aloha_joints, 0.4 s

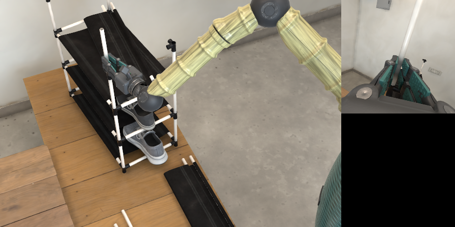R joints 129 11 26 93 33 72 -44, 1006 -199 682, 89 -46 3, -46 -89 0, 13. Torso joints 593. Camera 288 923 1872, 26 -61 -75, -93 -37 -2
[2.253, 0.185, 0.459, 1.622, 0.582, 1.263, -0.770, 0.12, 0.593]

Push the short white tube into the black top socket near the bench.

[2.235, 0.183, 0.455, 1.620, 0.578, 1.264, -0.760, 0.00, 0.592]
